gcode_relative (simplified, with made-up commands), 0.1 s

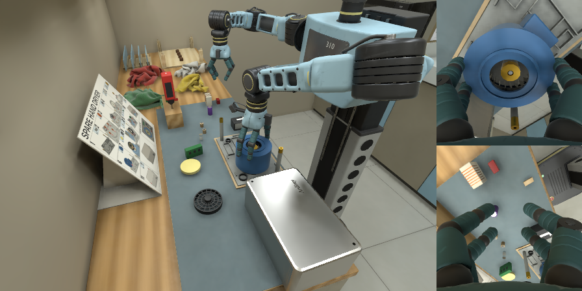R 375 -306 1042, -1 0 -100, -86 51 1, 34, tips 19 -25 130, 19 25 131, -19 25 131, -19 -25 131. L 390 107 966, 0 1 -100, -78 -63 0, 106, tips 18 61 132, 19 -62 131, -19 -60 132, -19 62 132. Base. Camera 655 659 1440, -20 -76 -62, -96 28 -3

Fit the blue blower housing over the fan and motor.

T1 G91 G1 X0.0 Y0.0 Z0.0 A0.0 B0.0 C0.0 S34.2
T2 G91 G1 X0.0 Y-0.1 Z-1.7 A0.0 B0.0 C0.0 S90.8
